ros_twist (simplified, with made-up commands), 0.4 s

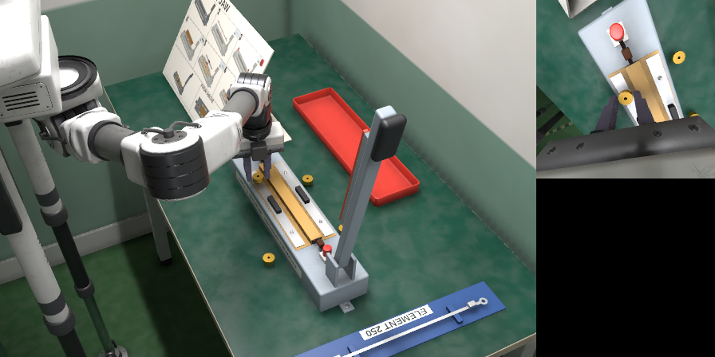R 585 -13 91, 0 1 -100, 100 -8 0, 28. Base. Camera 359 -1028 1055, 17 71 -69, 96 -27 -3

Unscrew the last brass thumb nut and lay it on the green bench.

twist: {linear: {x: 0.001, y: 0.000, z: -0.001}, angular: {x: -0.01, y: 0.00, z: -0.25}}
gripper: {position: 0.017}
cmd_vel: {linear: {x: 0.000, y: 0.000}, angular: {z: 0.000}}
